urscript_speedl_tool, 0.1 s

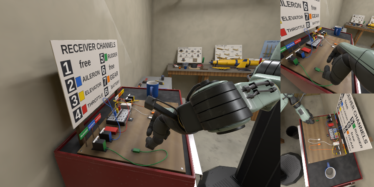R 20 297 328, -46 88 7, 14 0 99, 3, tips 22 40 129, 24 73 130, 8 52 90, -13 48 80. Camera 345, -1 38 92, 100 2 0

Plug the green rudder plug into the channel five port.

speedl(in_tool([-0.014, -0.025, 0.074, 0.00, 0.00, 0.00]), a=5)
rq_move(248)
set_thumb([0.000, 0.000, 0.000])
set_index([0.000, 0.000, 0.000])
set_middle([0.000, 0.000, 0.000])
set_ring([0.000, 0.000, 0.000])
